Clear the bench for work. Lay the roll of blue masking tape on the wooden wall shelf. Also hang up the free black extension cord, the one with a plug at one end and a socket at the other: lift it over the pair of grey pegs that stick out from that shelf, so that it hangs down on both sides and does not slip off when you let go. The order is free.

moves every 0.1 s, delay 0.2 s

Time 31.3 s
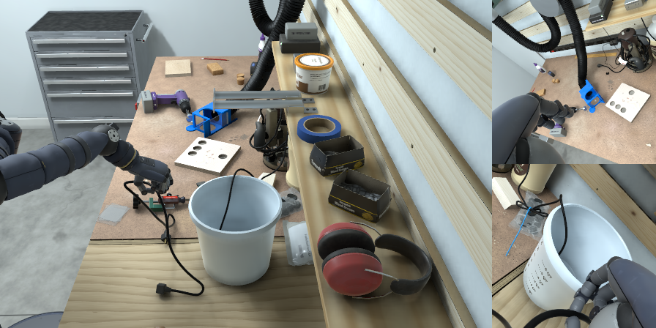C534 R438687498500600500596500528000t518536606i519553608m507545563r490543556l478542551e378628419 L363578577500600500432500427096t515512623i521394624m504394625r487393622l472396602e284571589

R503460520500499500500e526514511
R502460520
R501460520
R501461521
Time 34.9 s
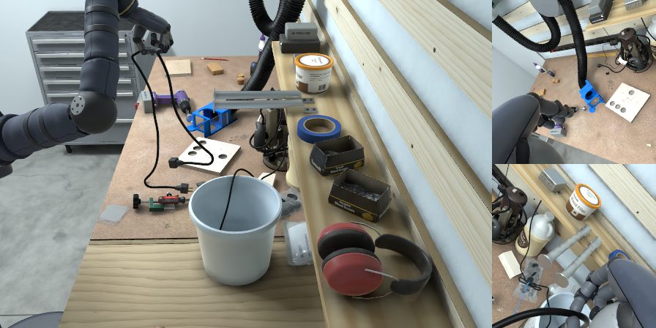C534 R439612538500600500595500530000t518536606i519553608m507545563r490543556l478542551e417616470 L364578577500600500432500427096t515512623i521394624m504394625r487393622l472396602e284571589

hold
hold
hold
hold
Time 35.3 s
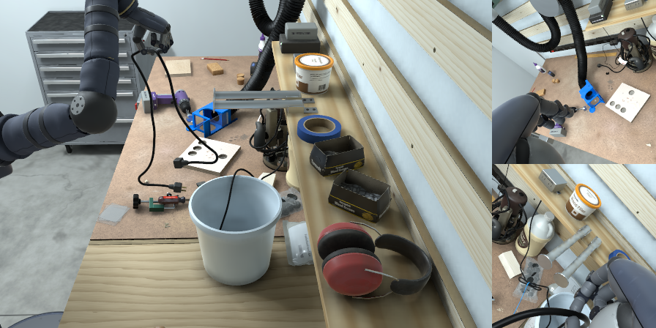C534 R439612538500600500595500530000t518536606i519553608m507545563r490543556l478542551e417616470 L364578577500600500432500427096t515512623i521394624m504394625r487393622l472396602e284571589

hold
hold
hold
hold
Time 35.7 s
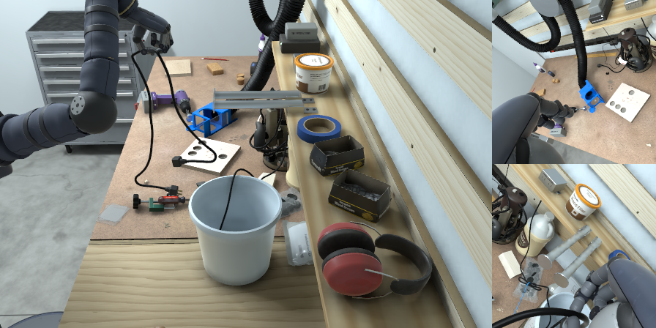C534 R439612538500600500595500530000t518536606i519553608m507545563r490543556l478542551e417616470 L364578577500600500432500427096t515512623i521394624m504394625r487393622l472396602e284571589

hold
hold
hold
hold
